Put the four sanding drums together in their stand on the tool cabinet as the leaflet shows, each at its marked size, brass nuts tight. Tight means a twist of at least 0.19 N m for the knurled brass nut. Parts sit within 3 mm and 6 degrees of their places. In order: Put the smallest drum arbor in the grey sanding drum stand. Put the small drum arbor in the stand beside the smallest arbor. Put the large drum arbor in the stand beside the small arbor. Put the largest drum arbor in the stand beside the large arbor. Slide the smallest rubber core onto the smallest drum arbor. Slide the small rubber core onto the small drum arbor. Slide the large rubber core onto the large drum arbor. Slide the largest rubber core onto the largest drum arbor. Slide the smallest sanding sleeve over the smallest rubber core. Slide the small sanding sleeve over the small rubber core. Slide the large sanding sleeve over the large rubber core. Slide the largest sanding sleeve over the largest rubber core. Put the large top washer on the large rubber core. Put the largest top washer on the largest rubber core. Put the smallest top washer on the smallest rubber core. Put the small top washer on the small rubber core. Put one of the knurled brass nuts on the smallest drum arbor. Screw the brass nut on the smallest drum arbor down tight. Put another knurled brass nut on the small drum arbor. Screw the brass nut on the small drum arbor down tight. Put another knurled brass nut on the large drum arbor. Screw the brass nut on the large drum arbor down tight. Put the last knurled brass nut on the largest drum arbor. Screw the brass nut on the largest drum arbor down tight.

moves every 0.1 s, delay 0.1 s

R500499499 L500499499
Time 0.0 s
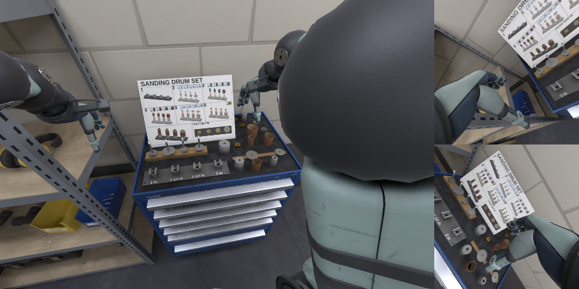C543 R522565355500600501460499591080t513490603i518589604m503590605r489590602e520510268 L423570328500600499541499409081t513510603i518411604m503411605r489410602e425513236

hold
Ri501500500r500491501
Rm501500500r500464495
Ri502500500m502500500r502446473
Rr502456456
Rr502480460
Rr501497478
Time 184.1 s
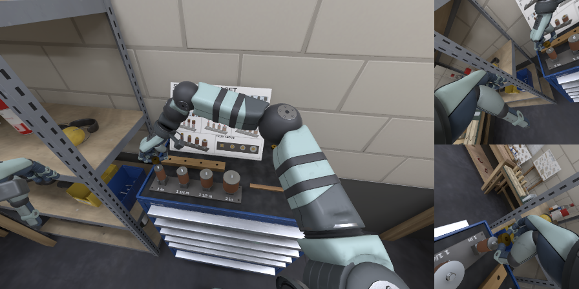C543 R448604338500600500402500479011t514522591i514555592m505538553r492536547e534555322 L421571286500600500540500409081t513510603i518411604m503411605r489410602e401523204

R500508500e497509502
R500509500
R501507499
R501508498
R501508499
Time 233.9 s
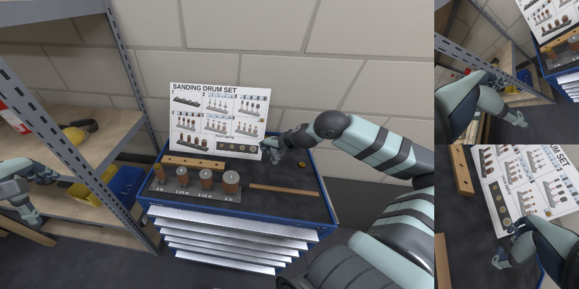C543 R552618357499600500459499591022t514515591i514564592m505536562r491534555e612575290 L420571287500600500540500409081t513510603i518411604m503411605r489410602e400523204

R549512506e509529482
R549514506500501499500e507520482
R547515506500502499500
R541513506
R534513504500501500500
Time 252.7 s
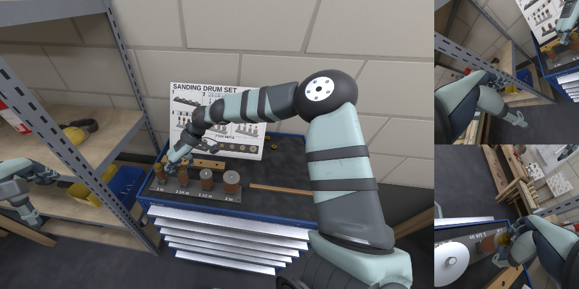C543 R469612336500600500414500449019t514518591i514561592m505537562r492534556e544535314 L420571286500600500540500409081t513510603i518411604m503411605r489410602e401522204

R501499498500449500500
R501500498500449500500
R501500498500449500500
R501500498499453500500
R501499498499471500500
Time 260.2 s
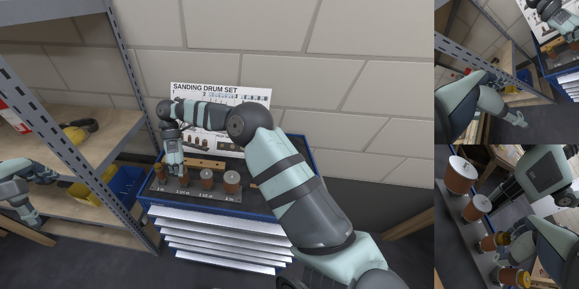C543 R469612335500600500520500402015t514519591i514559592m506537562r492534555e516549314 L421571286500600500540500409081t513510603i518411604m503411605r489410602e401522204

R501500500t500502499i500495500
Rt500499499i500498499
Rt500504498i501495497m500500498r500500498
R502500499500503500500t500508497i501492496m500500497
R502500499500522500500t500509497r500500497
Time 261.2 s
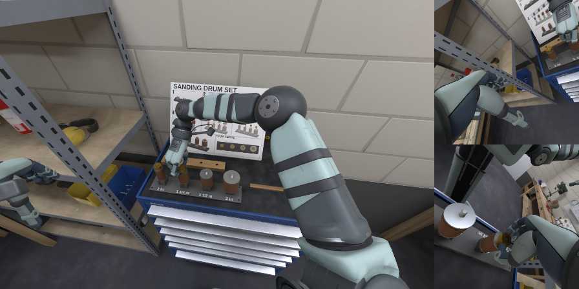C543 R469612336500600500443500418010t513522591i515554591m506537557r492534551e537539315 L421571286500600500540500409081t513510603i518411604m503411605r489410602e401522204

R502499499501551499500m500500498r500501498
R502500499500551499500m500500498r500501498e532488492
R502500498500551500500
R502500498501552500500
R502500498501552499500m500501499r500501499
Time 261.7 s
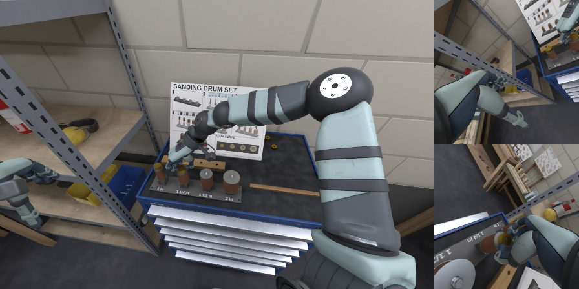C543 R469612336500600500400500492010t513522591i515555592m506537554r492535548e551532312 L421571286500600500540500409081t513510603i518411604m503411605r489410602e401523204

R501500498500551499500
R501500498500551500500
R501500498501551500500e457485482
R500500498501551499500
R500500498500552499500
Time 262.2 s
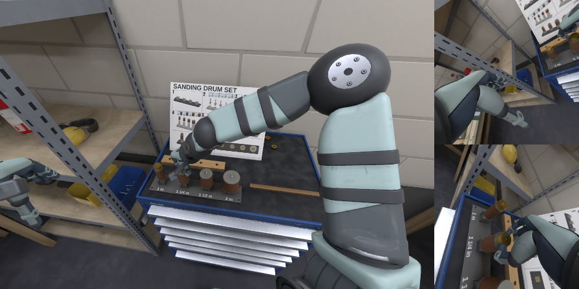C543 R469612336500600500445500584011t514522591i515555592m506538553r492536547e534522300 L420571286500600500540500409081t513510603i518411604m503411605r489410602e401522204

R500500498500552499500
R500500498500552499500
R501500498500553499500
R501500498500549499500
R500500497500530500500
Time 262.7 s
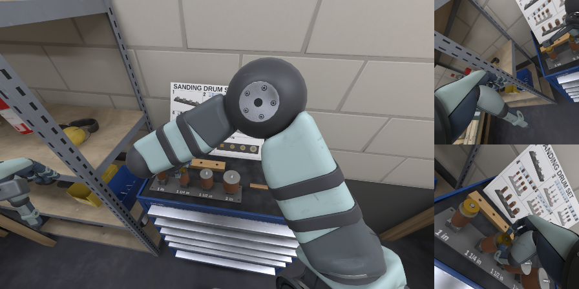C543 R470612336500600500539500592011t514522591i515555592m506538553r492536547e507528291 L421571286500600500540500409081t513510603i518411604m503411605r489410602e401522205

hold
R502500498500502500500
hold
hold
R500500499500498500500t502508497i501492496
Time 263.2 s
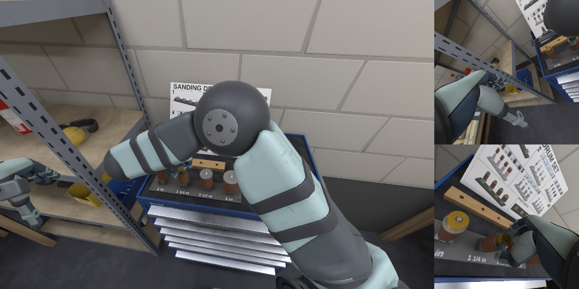C543 R469612335500600501555500583011t514522591i515555592m506538553r492536547e505530290 L421571286500600500540500409081t513510603i518411604m503411605r489410602e401522204

Rt500503499i500497499
Rt500499500i500500501
R501500499500496500500i500501500
R502500500500478500500t500499500
R502499500499458500500t500498500i500501500e537482512
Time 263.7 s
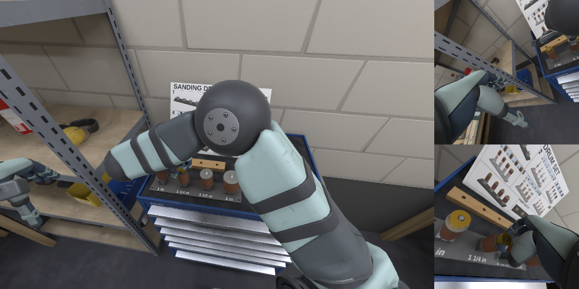C543 R469612335500600501548499588013t514521591i514556592m506538553r492536547e508527291 L421571286500600500540500409081t513510603i518411604m503411605r489410602e401523204

R502499500499450501500t499496500i500502500
R502499500500449501500t500495500i500506500m500499503r500499502
R502499500500449501500t500497500m500499506r500499504
R501499500500449501500i499503499m500499506r500499505
R501500500500449501500t500501499i499500499m500500505r500499505
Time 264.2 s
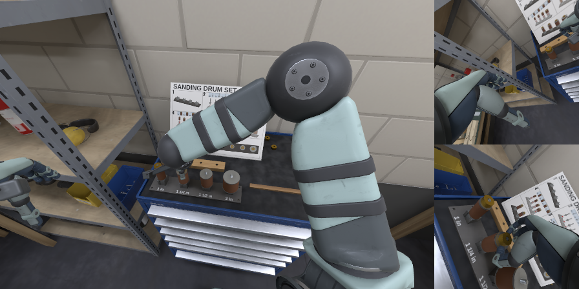C543 R469612336500600500466500594020t513517591i514561592m506537556r492535549e529521298 L421571286500600500540500409081t513510603i518411604m503411605r489410602e401523205

R501500500500449500500m500500504r500499504
R501500500499449500500t500501500
R501500500499449500500e524522519
R501500501500449501500r500500501
R501499500500448501500
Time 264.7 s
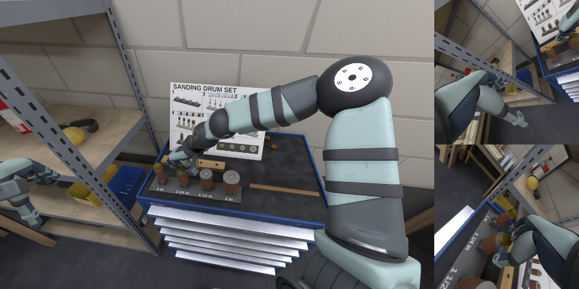C543 R469612335501600500403501525019t514518591i514562591m506536562r492534555e551529309 L420571286500600500540500409081t513510603i518411604m503411605r489410602e401523204

R501499500500449500500
R500500499500449500500
R500500499499449500500
R500500498499449500500
R500500498500449500500
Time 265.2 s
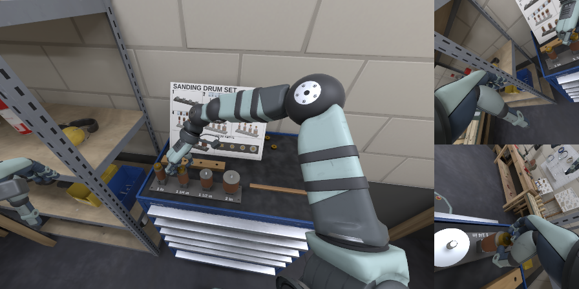C543 R469612336500600500432500426018t514518591i514562591m506536562r492534555e536539315 L420570286500600500540500409081t513510603i518411604m503411605r489410602e401522204

R500500498500449500500
R501500498499449500500
R502500498499453500500
R502499498500471500500
hold
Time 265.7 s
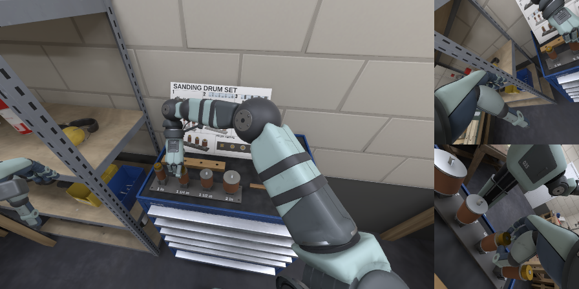C544 R469612335500600500517500402018t514518591i514562591m506536562r492534555e516549314 L421571286500600500540500409081t513510603i518411604m503411605r489410602e402522204

hold
hold
hold
R501500499500500500500
R500500499t500503500i500497501
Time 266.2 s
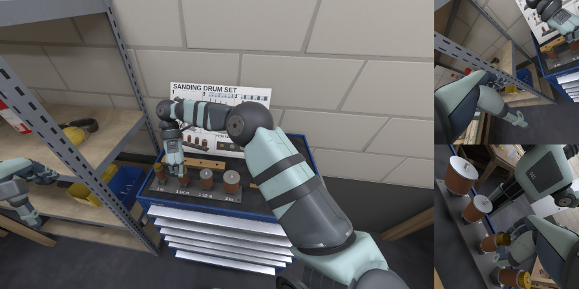C543 R469612335500600500520500402018t514518591i514562591m506536562r492534555e516549314 L421570286500600500540500409081t513510603i518411604m503411605r489410602e401522204

Rt501505500i501495501
Ri501495500
Ri501494500
Ri500499500
Rt500499499i500498499
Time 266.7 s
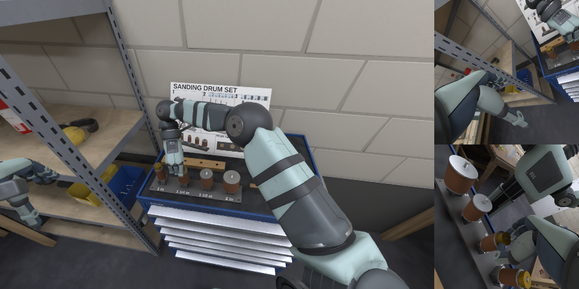C543 R468612335500600500520500402012t514522591i515556592m506536562r492534555e516549314 L421571286500600500540500409081t513510603i518411604m503411605r489410602e401522204

Rt500503498i501494497m500500498r500500498
Rt501507496i502490495m500500497
R502499500500512500500t501509497r500500497
R502499500500533500500t501511496i502490496m500500497
R502499499500546500500r500500498
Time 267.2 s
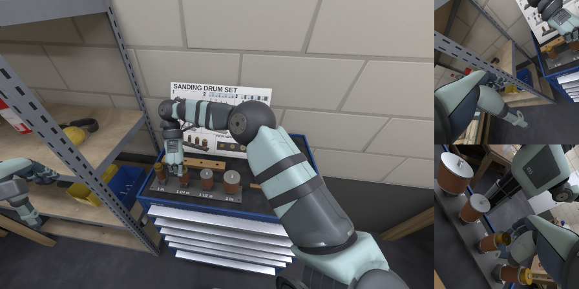C543 R469612336500600500497500400011t514522590i515555591m506536559r492534553e521547315 L421571286500600500540500409081t513510603i518411604m503411605r489410602e402522204

R503499499500550500500m500500497r500500498
R503499499501551500500r500500498
R502499499501552500500e544484499
R501499499500551500500m500500498r500500498
R502499499500551500500
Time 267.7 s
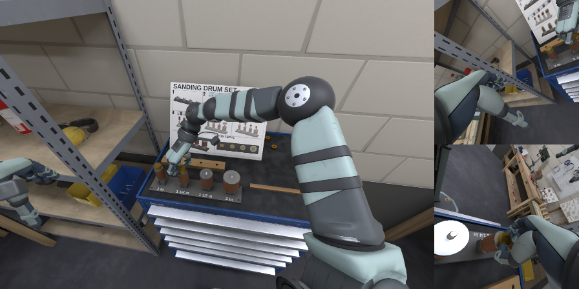C543 R469612336500600500416500446010t513523590i516555592m506537555r492534550e544536315 L421570286500600500540500409081t513510603i518411604m503411605r489410602e401522204

R502499498500551500500
R502500498500551500500m500501498r500501498
R501500498501552499500
R501500498501552499500
R501500498500551500500e476483486
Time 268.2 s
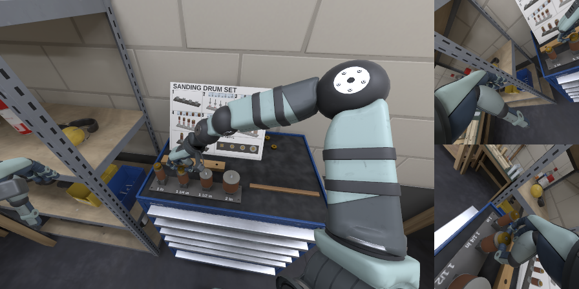C543 R469612336500600500405500531011t513523590i516555592m506537553r492535548e551530310 L420570286500600500540500409081t513510603i518411604m503411605r489410602e401522204

R500500498500551500500t503510496r500501499
R500500498501551499500
R500499498501552499500
R500499498500552499500e443502481
R500500498500552499500
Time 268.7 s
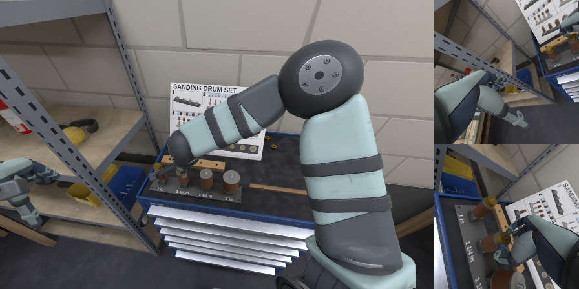C543 R469612336500600500472500596011t515523591i516555592m506538553r492536547e531522299 L420571286500600500541500409081t513510603i518411604m503411605r489410602e401522204

R500500499500552499500
R500500498500552499500
R500500497500541500500
R500500497500520500500
R501500498500505500500
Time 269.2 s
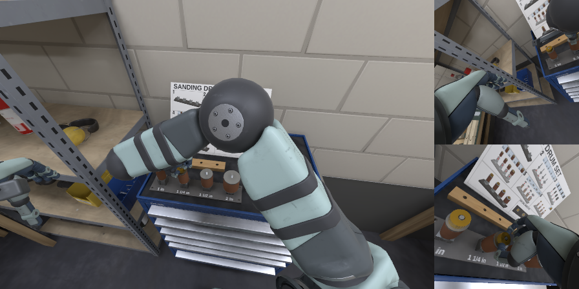C543 R470612336500600500554500584011t515523591i516555592m506538553r492536547e507530292 L421571286500600500541500409081t513510603i518411604m503411605r489410602e402522204

hold
Rt502508496i501491496r500501500
Rt501507497i500492497
Rt501505498i500494498
R500500499500499500500t500502499i500498499r500499500
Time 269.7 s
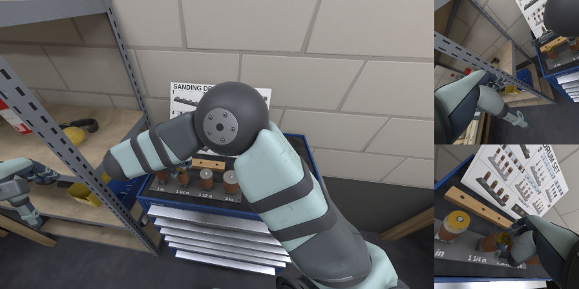C543 R469612335500600501555500584011t515523591i515555592m506538553r492536547e505530291 L421571286500600500540500409081t513510603i518411604m503411605r489410602e401522204

R501500499500498500500t500499500i501500500r500499500
Ri501500500
R501499499500496500500t500498500i501500500
R501499500500478500500i500501500
R501500501500458501500t500496500i500503499
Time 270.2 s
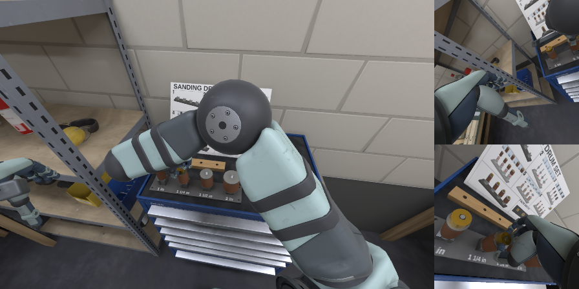C543 R469612335501600501547499588013t515521591i516557592m506538553r492535547e506530291 L421571286500600500540500409081t513510603i518411604m503411605r489410602e401523204

R503499500499450501500t499496500i499506499m500499503r500499503
R503499499499448501500t499497500i499504500m500499506r500499504
R502499499500448501500t499499500m500499507r500499506
R501500500500449501500i499500500r500499505
R500500501500449500500m500500504r500499504
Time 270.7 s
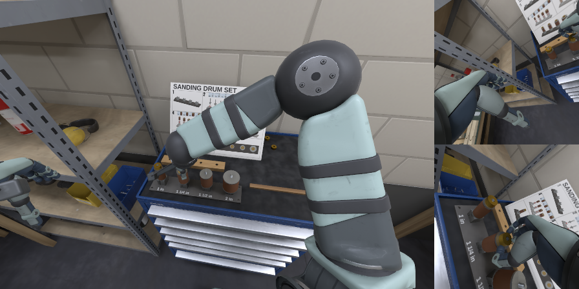C543 R469612335500600500456500590019t514517591i515562592m506536559r492534552e530522299 L420571287500600500540500409081t513510603i518411604m503411605r489410602e401523205

R501500501500448500500r500500503
R502500500499448501500
R502499500499448501500
R501499500500448500500
R500500500500448500500
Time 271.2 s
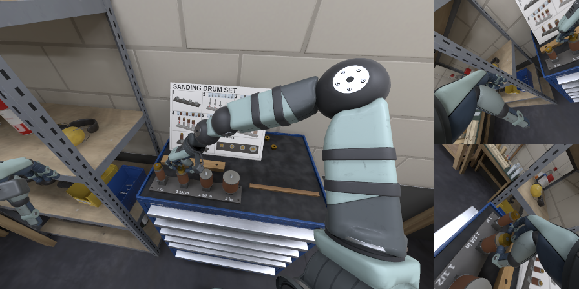C543 R469612336500600501400500503019t514517591i514561591m506536562r492534555e550531310 L420571286500600500540500409081t513510603i518411604m503411605r489410602e400523204

R499500500499448501500
R500500500499448501500
R501500499500448500500
R501500498500449500500
R500500498500449500500
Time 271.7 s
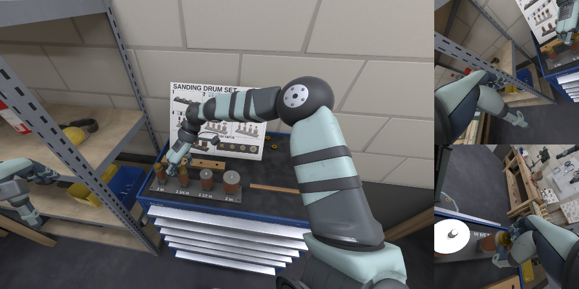C544 R469612336500600501443500418019t514517591i514561591m506536562r492534555e534540315 L421571286500600500540500409081t513510603i518411604m503411605r489410602e401522204

R501500498500452500500
R501499498499471500500
R501499498499490500500
hold
hold
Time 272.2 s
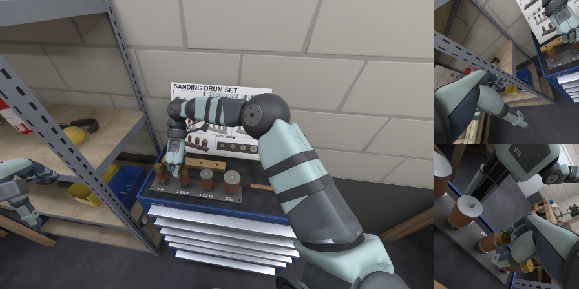C544 R469612335500600500487500401019t514517591i514561591m506536562r492534555e524546315 L421571286500600500540500409081t513510603i518411604m503411605r489410602e402523204

hold
hold
R502500500t500504500i500497500
Rt500505500i500495500
R502499499
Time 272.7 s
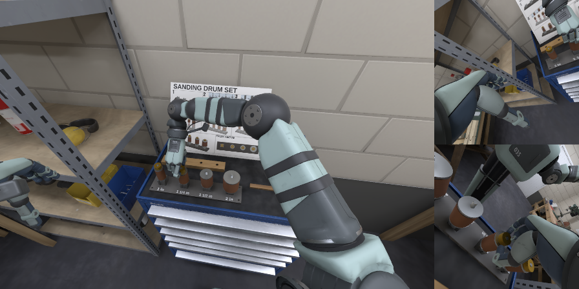C543 R469612336500600500486500401016t514519591i514560591m506536562r492534555e524546315 L421571286500600500540500409081t513510603i518411604m503411605r489410602e401523204

Ri501495500
Rt500502500i500501500
Rt500499499i500498499
Rt501503498i501494497m500500499r500500499
R501500499500504500500t501507497i502490496m500500497r500500497
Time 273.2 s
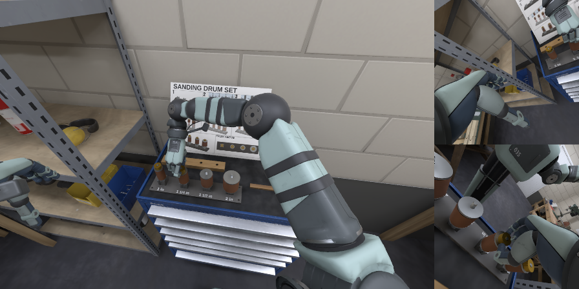C543 R469612336500600500486500401013t514521590i514557592m506536562r492534555e523545315 L421571286500600500540500409081t513510603i518411604m503411605r489410602e401523204

R501500499501523500500t501509497i502491496
R502499499501543500500t501510497i502490497m500500497
R503498499500551500500m500500497r500500498
R503499500500553500500i501490496r500500498e543485497
R502499500500553500500m500500497r500500498
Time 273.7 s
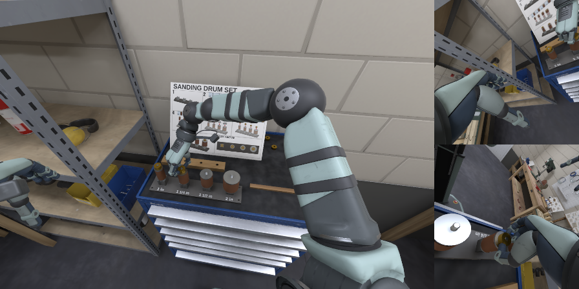C543 R469612336500600500422500437010t513523590i515555591m506536557r492534551e541537315 L421570286500600500540500409081t513510603i518411604m503411605r489410602e401523204

R502499499500549499500
R501499499500530500500m500500497r500500498
hold
R501499500500502500500
Rm500501499r500501498
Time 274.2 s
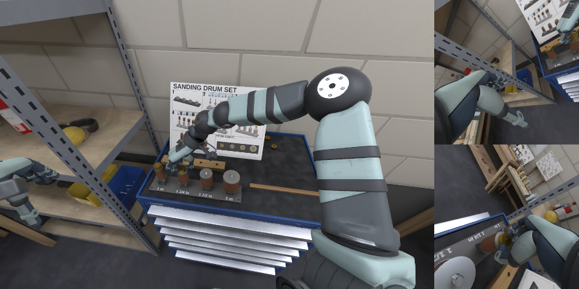C543 R469612336500600500402500480010t513523591i515555591m506536554r492534549e549533312 L420570286500600500540500409081t513510603i518411604m503411605r489410602e401522204

R501499499
R501499498501503500500t502512494i502488494
R501500498501521500500t504519490i504482490r500501500
R501499498500541500500t504521489i504480488r500501500e507490492
R502499498500550500500t504522488i505479487
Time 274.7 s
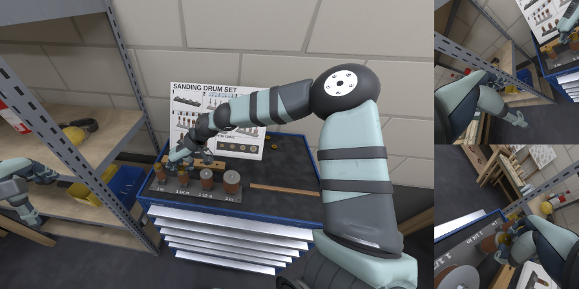C544 R469612336500600500400500502011t514523590i514555591m506537553r492535547e550531311 L421570286500600500540500409081t513510603i518411604m503411605r489410602e401522204

R502499498500552500500
R501500498500552499500
R500499499501549499500
R501499499501531500500
hold
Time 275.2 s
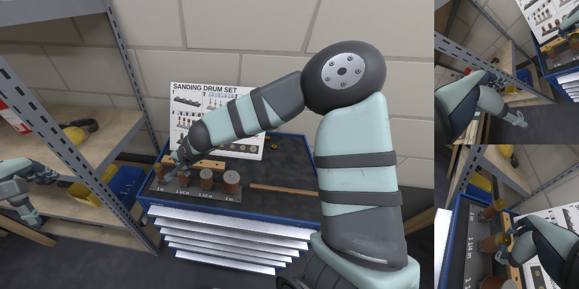C543 R469612336500600500440500580010t512523591i514555592m506537553r492536547e540522302 L421571286500600500540500409081t513510603i518411604m503411605r489410602e401522204

R502499500500502500500
hold
R502499500500502500500t507523487i505478487r500500499
R502499499500507500500t508523486i505478486
R502499499500511499500
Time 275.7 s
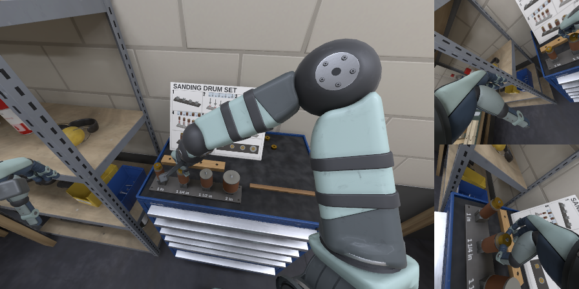C543 R469612336499600500445500584010t511523591i515555592m506537553r492536547e537522301 L420571286500600500540500409081t513510603i518411604m503411605r489410602e401522204

R502499499500509499500
hold
hold
R502499499500507500500
R502499499500512500500
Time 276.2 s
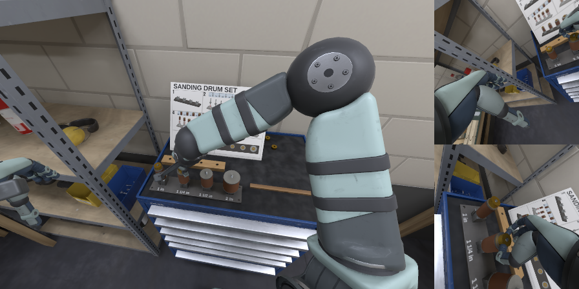C544 R469612336500600500457500590010t511523591i515555592m506537553r492536546e532521298 L421570286500600500540500409081t513510603i518411604m503411605r489410602e401522204

R502499499500509500500
hold
hold
hold
R502499499500507500500t509524485e492503501
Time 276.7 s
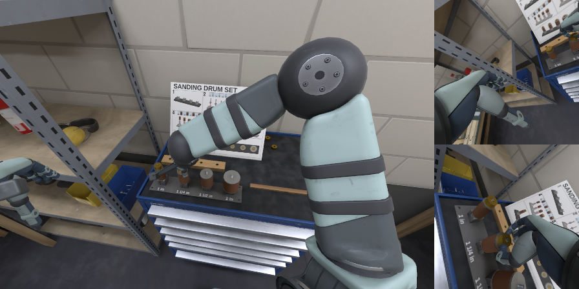C543 R469612336500600500463500593010t511523591i515555592m506537553r492536546e531521298 L421571286500600500540500409081t513510603i518411604m503411605r489410602e401522204

R502499499500512500500
R502499499500509500500
R502499499500504500500
hold
hold
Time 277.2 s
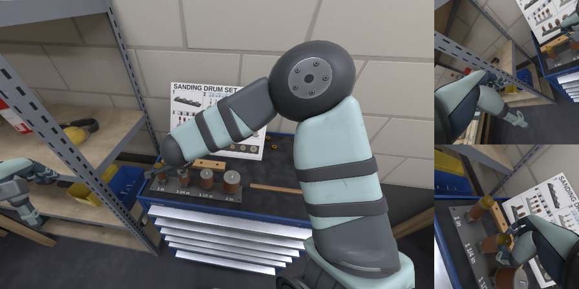C543 R470612336500600500474500597010t511523591i515555592m506537553r492536546e528521297 L421571286500600500540500409081t513510603i518411604m503411605r489410602e401523204

R502500499500507500500
R502500499500513500500
R502499498500510500500
Rt511524485
hold
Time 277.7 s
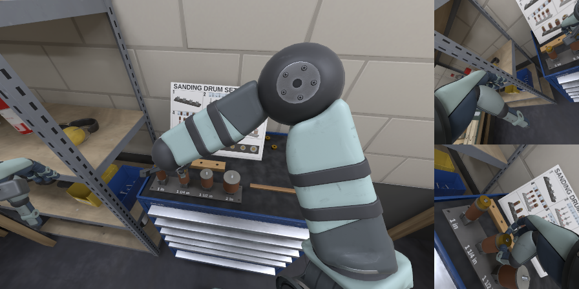C543 R470612335500600501485499599010t510524591i516555592m506537553r492536546e524522296 L421571286500600500540500409081t513510603i518411604m503411605r489410602e402522204

hold
R502500499500500500500t508519489i502482490
R502500499500499499500t502507497i500493497
Rt498500500i499500500
Rt498499500i499501500
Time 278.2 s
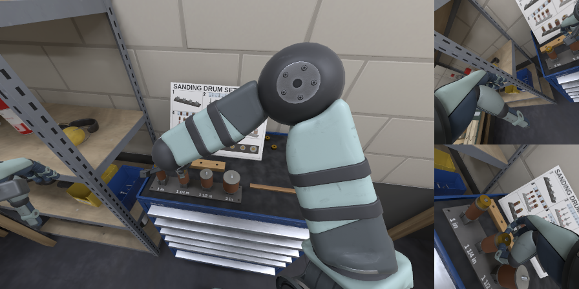C543 R469612336500600501484499599010t511523591i516556592m506537553r492536546e524522296 L421571286500600500540500409081t513510603i518411604m503411605r489410602e401523204

Rt499498500i499501500
Ri500501500
R502499500500501501500t499496500i499503499
R502497500500502501500t500493500i499507499m500499503r500499503
R503490500t501494500i498507499m500500505r500498505
R506485501500500500500t503496500i499504500m500500505r500498507
